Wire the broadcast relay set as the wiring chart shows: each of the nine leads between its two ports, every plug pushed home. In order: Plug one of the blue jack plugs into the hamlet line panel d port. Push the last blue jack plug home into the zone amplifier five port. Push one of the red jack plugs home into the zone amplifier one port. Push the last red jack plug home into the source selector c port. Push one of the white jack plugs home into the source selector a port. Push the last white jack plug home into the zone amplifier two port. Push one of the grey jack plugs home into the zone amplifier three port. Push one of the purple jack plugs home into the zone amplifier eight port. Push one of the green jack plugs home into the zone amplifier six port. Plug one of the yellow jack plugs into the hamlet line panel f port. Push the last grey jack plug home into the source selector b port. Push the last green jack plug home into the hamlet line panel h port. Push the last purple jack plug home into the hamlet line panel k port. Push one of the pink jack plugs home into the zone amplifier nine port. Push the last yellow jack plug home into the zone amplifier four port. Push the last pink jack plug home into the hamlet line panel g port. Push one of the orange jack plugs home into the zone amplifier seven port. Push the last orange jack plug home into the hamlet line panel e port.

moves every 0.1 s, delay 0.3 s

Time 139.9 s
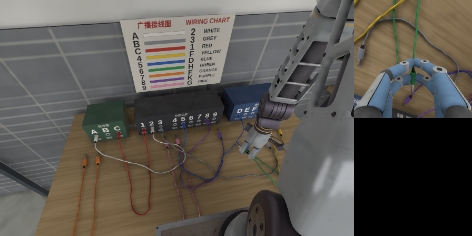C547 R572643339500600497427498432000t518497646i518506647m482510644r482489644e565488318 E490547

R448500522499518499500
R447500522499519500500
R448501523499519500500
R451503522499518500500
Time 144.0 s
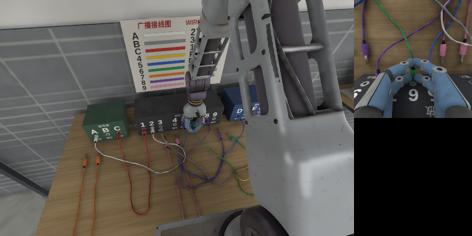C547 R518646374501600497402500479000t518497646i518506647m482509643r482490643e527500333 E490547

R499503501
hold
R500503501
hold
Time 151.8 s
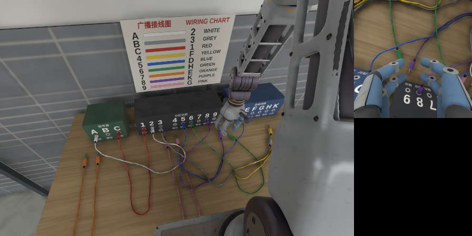C547 R557637364501600498415500447032t519476647i518524647m482523647r482476647e551489322 E490547

R508510499
hold
hold
hold
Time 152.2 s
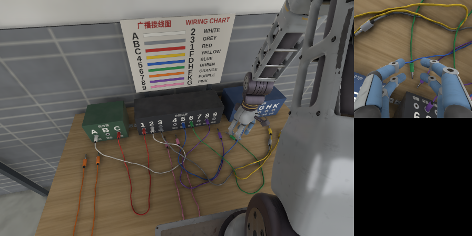C547 R569642362503600495421499438032t519476647i518524647m482523647r482476647e559493326 E490547

R507490501
R515482502500501500500
R519483503500507500500
R520490505500513500500
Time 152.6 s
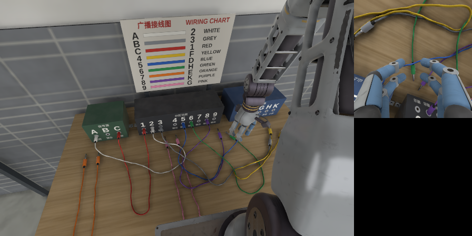C547 R570643362504600495421500438032t519476647i518524647m482523647r482476647e560494326 E490547

R523495505500517500500
R525498504500518500500
R525499505500517500500
R525500505500517500500
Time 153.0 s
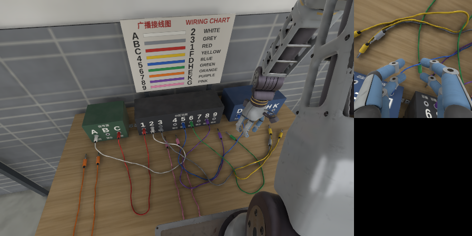C547 R577637363503600495416500446032t519476647i518524647m482523647r482476647e563491322 E490547

R526500505501518499500
R526500505500518499500
R525500504500517500500
R525500505500517500500
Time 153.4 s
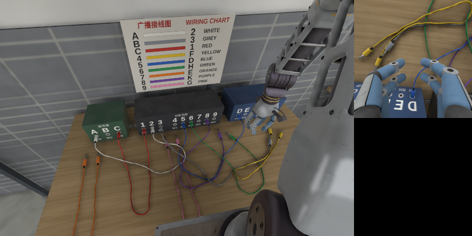C547 R588636365501600494405500470032t519476647i518524647m482523647r482476647e569493322 E490547

R525500504500517500500
R524502505500517500500
R524505504501516500500
R523509505501514499500
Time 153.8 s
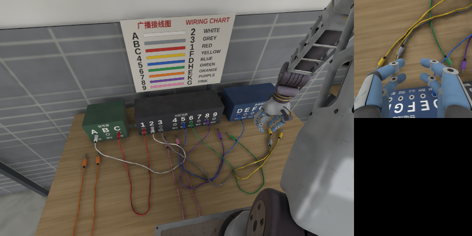C547 R599636367500600494400500496032t519476647i518524647m482523647r482476647e576495322 E490547

R520513504500508499500
R515516503
R509511502
hold
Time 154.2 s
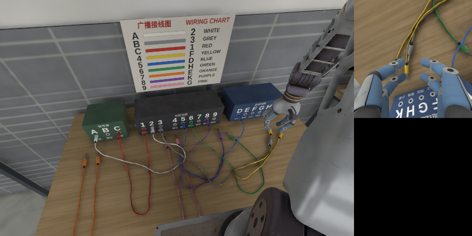C547 R609639369499600495402500519032t519476647i518524647m482523647r482476647e582499323 E490547

hold
hold
R503505510502500500500t500502500i500498500m500497500r500502500
R506512520503499500500t500505500i500495500m500496500r500505500
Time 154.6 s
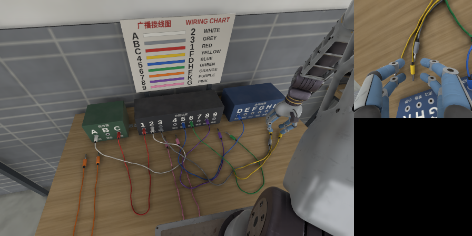C547 R613643370499600495402500521032t519476647i518524647m482523647r482476647e585503326 E490547

R506519524503499500500t500508498i500488497m500487496r500512497
R505522520503499500500t500501500i500499500m500498500r500501500
R503523512t500502499i500498499m500497499r500503499
R501521504t500499501i500503501m500504501r500497501
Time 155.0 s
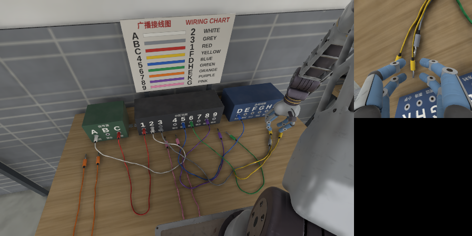C547 R615646376499600497402500520026t519479647i518521647m482521647r482479647e586506328 E490547

R500513501i500501501
hold
R500500500
Rt500501500i500499500m500499500r500501500
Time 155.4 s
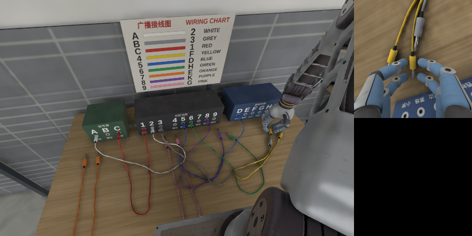C547 R616656380499600499402499520021t519481646i518518646m482517646r482482646e589514333 E490547

Rt500505500i500495500m500496500r500504500
hold
Rt500505500i500495500m500496500r500504500
Rt500503500i500496500m500496500r500504500
Rt500506498i500491497m500492497r500508497
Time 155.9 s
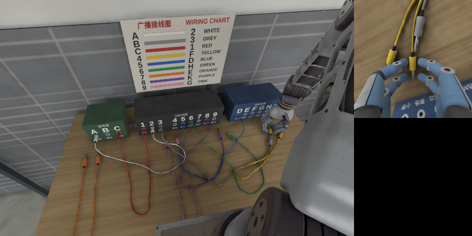C547 R616656380499600500402499520018t519484647i518517647m482517646r482483646e589515334 E490547

Rt500513494i500481491m500482492r500519492
Rt500518491i500474486m500477488r500524488
R500500501t500515493i500478489m500485493r500515493
R502500507t500513494i500480491m500490496r500509496
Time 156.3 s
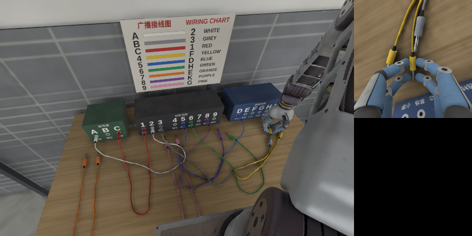C547 R616656380499600500402499520010t519487646i518513646m482511645r482489645e589515333 E490547

R503500515i500482491m500491496r500508496
R504500518t500512495i500483493m500492497r500507497
R503500516t500508497i500487495m500495498r500505498
R502500510t500503499i500496498m500498499r500502499
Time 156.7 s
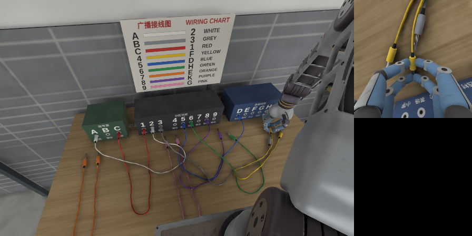C547 R617656382499600500402499520008t518488646i518512646m482506643r482494643e589516334 E490547

Rt500499500i500500499m500501500r500499500
Ri500501500
Rt500499500m500502500r500499500
Ri500501500m500502500r500498500
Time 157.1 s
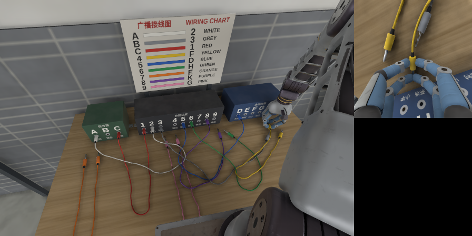C547 R618655387499600499402499520009t519488646i518513646m482506643r482494643e589519336 E490547

Rt500497500i500502500m500504500r500497500
Rt500496499i500503499r500497500
Rt500497499
Rt500499500i500501500m500503501r500497501
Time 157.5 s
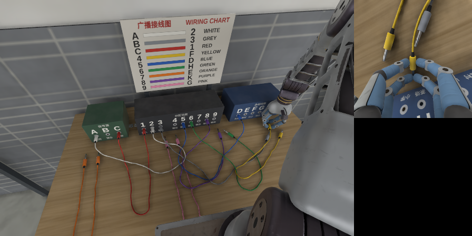C547 R618656387499600500402499520012t519486646i518514646m482508643r482493643e589519336 E490547

R499500499i500501501m500505502r500495502
R498496491499500500500t500499501i500501501m500506502r500493502
R497492483497500500500i500501501m500506502r500494502
R496490479497500501500
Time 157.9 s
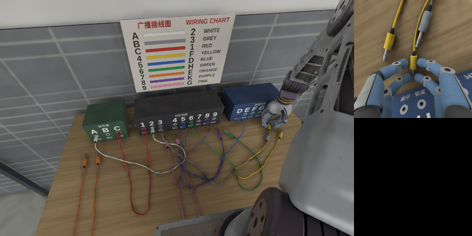C547 R618656387499600500402499520018t519483646i518517645m482511644r482489644e589519336 E490547

R496492481497500501500i500501500m500503501r500497501
R498494488
R499499496498500500500
R500500500
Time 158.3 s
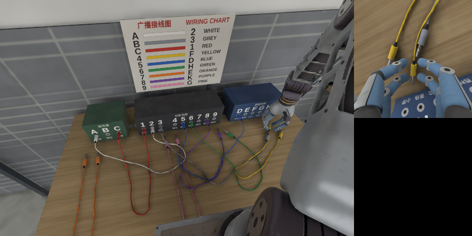C547 R616652381499600497402499520020t519482646i518518647m482517646r482483646e588515334 E490547

hold
hold
R500500502501502500500
R500501503502503500500
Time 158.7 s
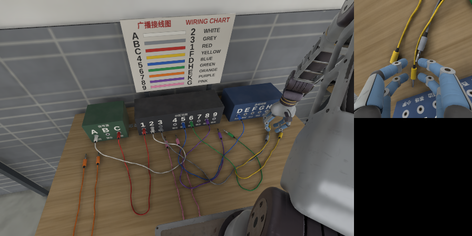C547 R616652379499600494402500520020t519482646i518518646m482518646r482482646e588513333 E490547

R500501503502503499500
R500501503502503499500
R500501503502503499500
R500501503502504500500
R500502503502503500500
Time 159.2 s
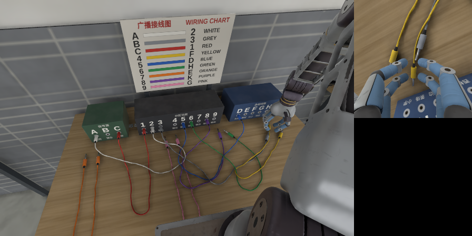C547 R616652379499600496403500523020t519482646i518518646m482518646r482482646e588513333 E490547

R500505502502502500500
R500511501
R500514500500501500500
R500511500
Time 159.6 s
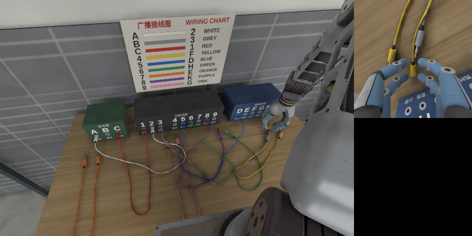C547 R616652381500600499404500528021t519482646i518518646m482518646r482482646e588513333 E490547

hold
Rt500502501i500498501m500498501r500502501
Rt500504501i500496501m500496501r500504501
hold
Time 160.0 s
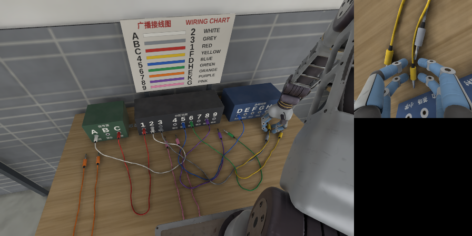C547 R616656381500600500404500529020t519482646i518518646m482518646r482482646e589516334 E490547

Rt500506500i500494500m500494500r500505500
Rt500506500i500494500m500494500r500506500
Rt500506500i500494500m500494500r500506500
Rt500506500i500494500m500499500r500501500
Rt500506499i500494499
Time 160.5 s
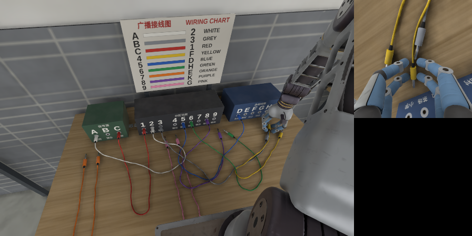C547 R616656381500600500404500529014t519485647i518515647m482515647r482485647e589516334 E490547

Rt500504499i500496499m500497499r500503499
Rt500513493i500482491m500480491r500520491
Rt500524486i500467479m500465480r500535480
Rt500531479i500458467m500455468r500544468
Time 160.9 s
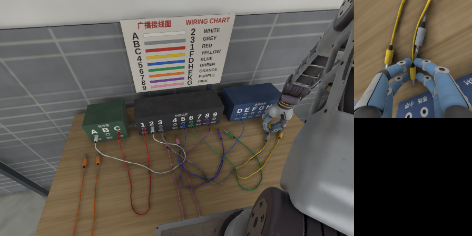C547 R616656381500600500404500529003t519491647i518510647m482514647r482486647e589515334 E490547

Ri500458468m500457469
Rr500543469
Ri500460470
Rr500543470
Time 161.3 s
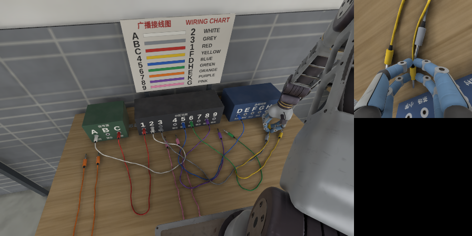C547 R616656381500600500404500529000t519493646i518508646m482511646r482489646e589516334 E490547

hold
R498497500
R497486500
R494472499500499500500t500527483i500464474m500460473r500540473
R491462498500498500500t500521488i500471482m500467481r500533481
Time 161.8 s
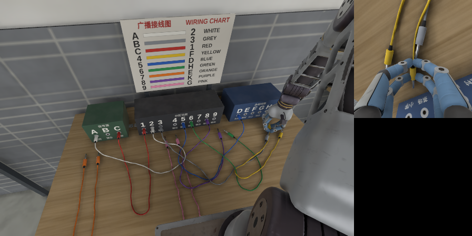C547 R616656381500600500404500529000t519494646i518507645m482511646r482489646e589516334 E490547

R489466499499494500500m500468481
R490480499499488500500t500522487i500469480m500466479r500535479
R490493499499484500500i500470481m500467480r500534480
R490497499499483500500t500521488i500471482m500468481r500533481
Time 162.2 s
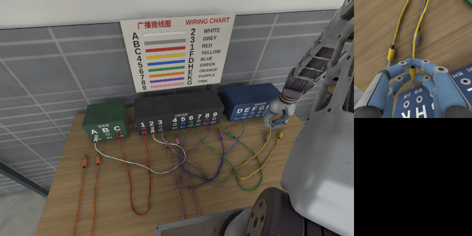C547 R613646381500600500404500528000t519494646i518506645m482511646r482488646e585508330 E490547

R489499500499483500500
R489502500499483500500
R488505501499484500500
R487508502499487500500
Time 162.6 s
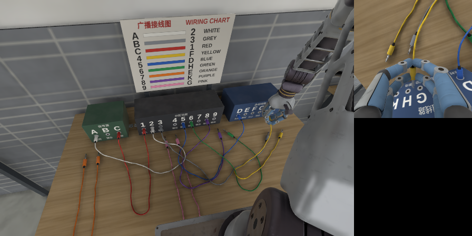C547 R609640380500600499400500507000t519494646i518506645m482511646r482488647e581504328 E490547

R486510505499492500500
R486514507
R490512506
R495506503
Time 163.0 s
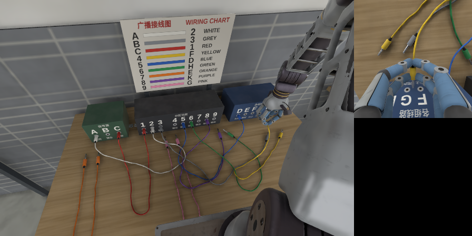C547 R604642381501600498401500485000t519494646i518506645m482511646r482488647e579504330 E490547

hold
R500500500
hold
R500500500501499501500
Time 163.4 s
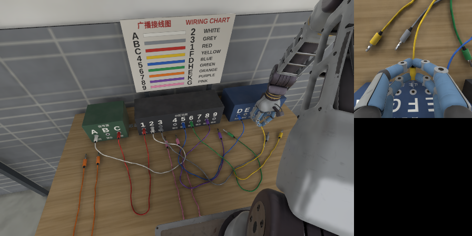C547 R600647383501600497402500482000t519494646i518506645m482511646r482488647e577507333 E490547

R501499501503497501500
R501499502504497501500
R500499504
R499500507
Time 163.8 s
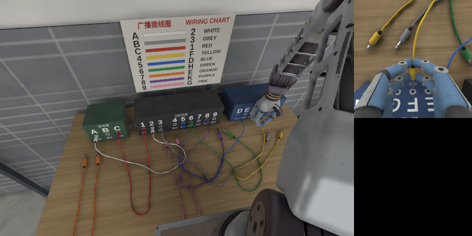C547 R600647383500600498402500481000t519494646i518506645m482511646r482488647e577507333 E490547

R498500509
R498500510
R498500511
R498500509t499524485i500468478m500464477r500537476
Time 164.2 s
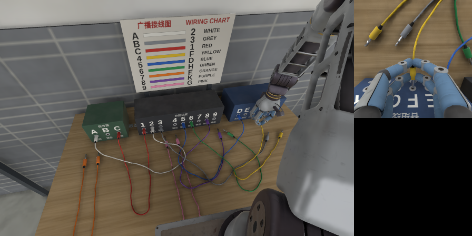C547 R600646385499600501402500479000t519494646i518506645m482511646r482488647e578507333 E490547

Rt499520489i500473484m500470483r500532482
Rt499516491i500478488m500475487r500526486
Rt500512495i500484493m500482492r500520491
Rt500507497i500490496m500488495r500514494
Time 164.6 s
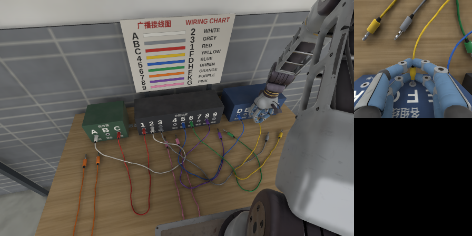C547 R599646389499600501402499479000t519494646i518506645m482510646r482488647e577509335 E490547

Rt500506497i500492497m500490496r500512495
R500500501t499499499i500500499m500496498r500506497
Rt499492500i500508500m500504500r500498499
Rt499490500i500511501m500507500r500495499
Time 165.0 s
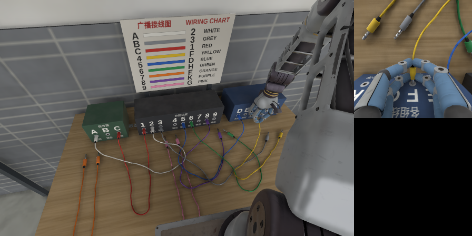C547 R599646389499600501402499479000t519493647i518506646m482511646r482487647e577509335 E490547

R500500501t500490500i500512501m500507500
Rt500495500i500507501r500496500
Ri500503500m500502500r500498500
hold
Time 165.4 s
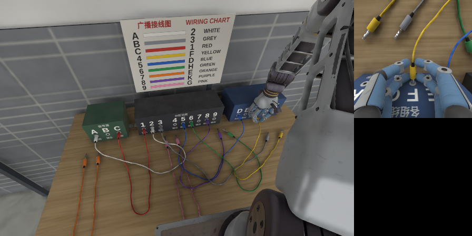C547 R599646389499600501402500479013t518485646i518514646m482515646r482484646e577509335 E490547

R500501497502501500500
R501503491506502501500
R502503490506502501500
R502501494
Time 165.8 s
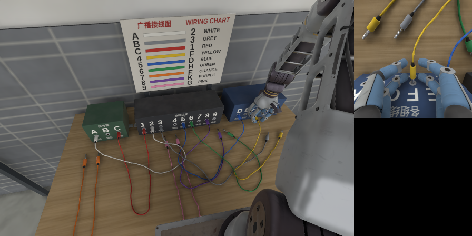C547 R599646389499600502402500479021t518482646i518518647m482518647r482482646e577509335 E490547

R500500499501501500500
hold
hold
R500502499502499500500
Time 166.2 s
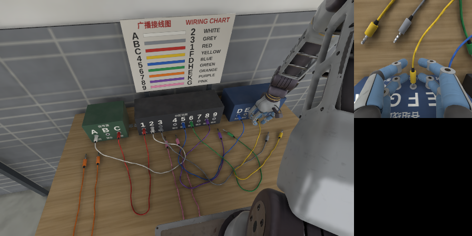C547 R599647386499600508402500481021t518482646i518518646m482518647r482481646e578507332 E490547

R500503498503499501500t500501500i500499500m500498500r500501500
Rt500504500i500495500m500495500r500504500
hold
Rt500504500i500495500m500495500r500504500
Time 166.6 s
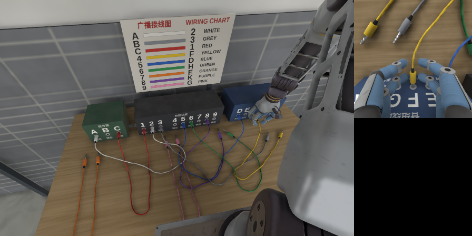C547 R599648386498600510402500481021t518482646i518518646m482518647r482481646e578506332 E490547

Rt500504500i500495500m500495500r500504500
Rt500504500i500495500m500495500r500504500
Rt500504500i500495500m500500499r500499500
Rt500504500i500495500m500500499r500499500
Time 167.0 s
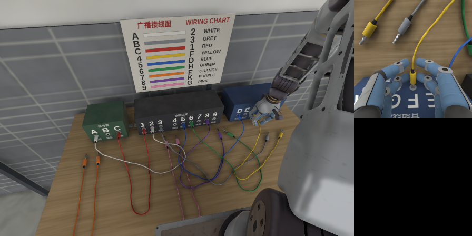C547 R599648386498599511402500481012t518486646i518514647m482514647r482485646e579506332 E490547

Rt500504500i500495500
Rt500504500i500495500
Rt500505500i500494500
Rt500506500i500493499
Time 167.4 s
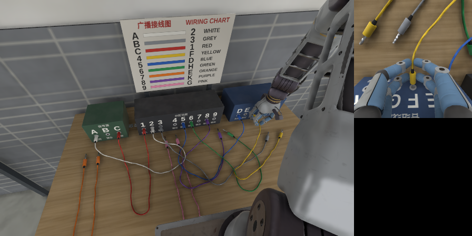C547 R599648386498599511402500481002t518491647i518509647m482513646r482484647e579506332 E490547

Rt500503499i500495498m500498500r500503499
Rt500516492i500477488m500481492r500520492
Rt500527483i500462474m500465480r500536480
Rt500534477i500454463m500457470r500544470
hold
R500499500r500542471
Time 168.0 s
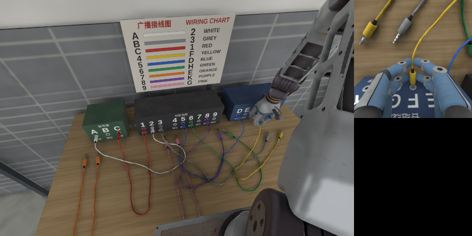C547 R599648386498599511402500481001t518491648i518508648m482512646r482486646e579506332 E490547

R500498501i500455465
hold
R499499503
R498499507
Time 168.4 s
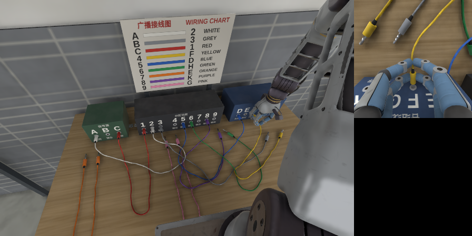C547 R599648386498599510402500481000t518492647i518507647m482511646r482488646e579506332 E490547

R498499512
R498499515
R497498517
R497498514
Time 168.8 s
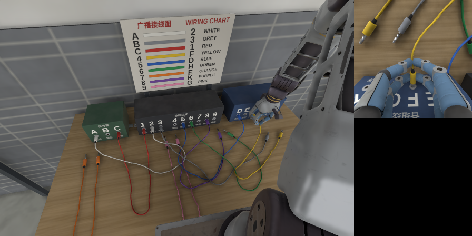C547 R599648387498599510402500481000t518492647i518507647m482511646r482488646e579507332 E490547

hold
R500499503
R501499499
R500499498
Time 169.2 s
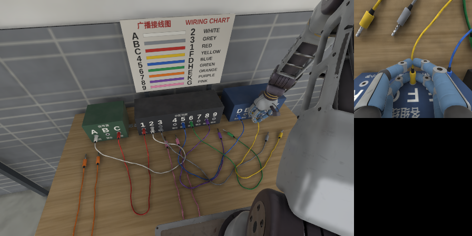C547 R598648390497600509402499481000t518492647i518507647m482511646r482488646e578508334 E490547

hold
hold
Rt501529481i500459470m500462475r500538475
R500498499t501515491i500477486m500478488r500523488
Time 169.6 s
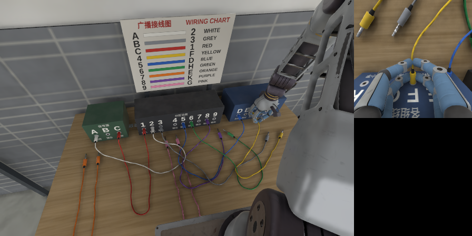C547 R599648390498599510402500481000t518492647i518507647m482511646r482488646e578508333 E490547

Rt500497498i500502497m500499498r500502498
R500496498t500490499i500511499m500507500r500494500
R501488490t501489500i500513500m500508501r500494501
R503480482500501500500t501495501i500508501m500503501r500499501
R504478475500504500500t500498501i500504501m500503501r500498501
R504481473498508500500t500497500i500504500m500504500r500496500
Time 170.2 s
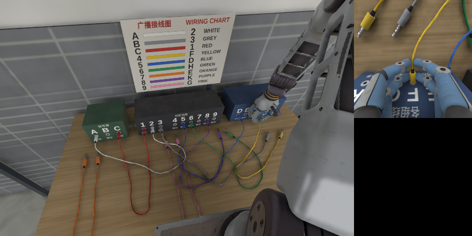C547 R599647389498599510402500481009t518487646i518511645m482514646r482485646e578507333 E490547

R504487477497512500500t500493500i500506500m500507500r500493500
R503494484496516501500
R502498487496518501500i500504500
R502499487495518501500
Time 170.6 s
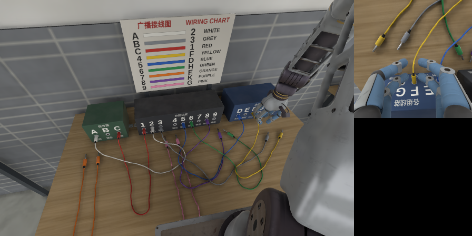C547 R601638379499600509401500489022t518481647i518519647m482519647r482481647e577498325 E490547

R502500487495518501500
R502501487496518501500
R502502487496518501500
R502502488495518501500
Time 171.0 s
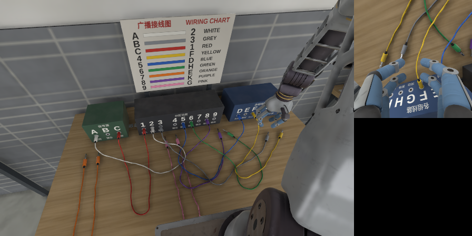C547 R601637373499600504401498515032t519476647i518524647m482524647r482476647e577496322 E490547

R502504488495517501500
R502507487496515500500
R502513484498509500500
R502516484
